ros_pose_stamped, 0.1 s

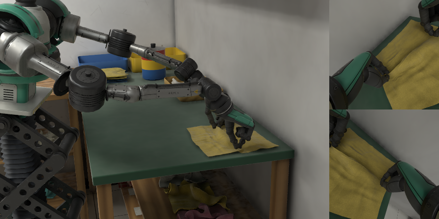R 702 -220 15, -2 4 -100, 95 32 -1, 0, tips 15 45 123, 17 56 124, 7 45 63, -10 43 56, -22 42 51. L 669 -38 15, 1 -4 -100, -100 -5 -1, 1, tips 15 -32 123, 20 -46 124, 4 -51 124, -13 -47 122, -28 -49 109. Base. Camera 497 -1432 533, -1 95 -31, 100 -1 -4
right_pose: {position: {x: 0.7021, y: -0.2199, z: 0.0152}, orientation: {x: -0.584, y: -0.812, z: -0.011, w: 0.022}}
right_gripper: {position: 0.0000}
right_thumb: {thumb_x: 0.0153, thumb_y: 0.0451, thumb_z: 0.1232}
right_index: {index_x: 0.0165, index_y: 0.0556, index_z: 0.1243}
right_middle: {middle_x: 0.0066, middle_y: 0.0448, middle_z: 0.0628}
right_ring: {ring_x: -0.0099, ring_y: 0.0434, ring_z: 0.0557}
right_little: {little_x: -0.0219, little_y: 0.0419, little_z: 0.0510}
left_pose: {position: {x: 0.6691, y: -0.0379, z: 0.0147}, orientation: {x: 0.723, y: -0.691, z: 0.018, w: 0.013}}
left_gripper: {position: 0.0015}
left_thumb: {thumb_x: 0.0152, thumb_y: -0.0324, thumb_z: 0.1233}
left_index: {index_x: 0.0204, index_y: -0.0465, index_z: 0.1243}
left_middle: {middle_x: 0.0042, middle_y: -0.0514, middle_z: 0.1242}
left_ring: {ring_x: -0.0129, ring_y: -0.0474, ring_z: 0.1217}
left_little: {little_x: -0.0280, little_y: -0.0494, little_z: 0.1093}
base: {forward: 0.0000, left: 0.0000, turn_left: 0.000}

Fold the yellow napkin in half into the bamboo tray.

right_pose: {position: {x: 0.7024, y: -0.2200, z: 0.0187}, orientation: {x: -0.584, y: -0.812, z: -0.011, w: 0.021}}
right_thumb: {thumb_x: 0.0165, thumb_y: 0.0528, thumb_z: 0.1203}
right_index: {index_x: 0.0176, index_y: 0.0492, index_z: 0.1217}
right_middle: {middle_x: 0.0065, middle_y: 0.0448, middle_z: 0.0627}
right_ring: {ring_x: -0.0100, ring_y: 0.0436, ring_z: 0.0555}
right_little: {little_x: -0.0212, little_y: 0.0411, little_z: 0.0509}
left_pose: {position: {x: 0.6694, y: -0.0380, z: 0.0182}, orientation: {x: 0.723, y: -0.691, z: 0.018, w: 0.013}}
left_gripper: {position: 0.0005}
left_thumb: {thumb_x: 0.0162, thumb_y: -0.0403, thumb_z: 0.1212}
left_index: {index_x: 0.0199, index_y: -0.0418, index_z: 0.1228}
left_middle: {middle_x: 0.0042, middle_y: -0.0518, middle_z: 0.1242}
left_ring: {ring_x: -0.0129, ring_y: -0.0473, ring_z: 0.1217}
left_little: {little_x: -0.0279, little_y: -0.0498, little_z: 0.1093}
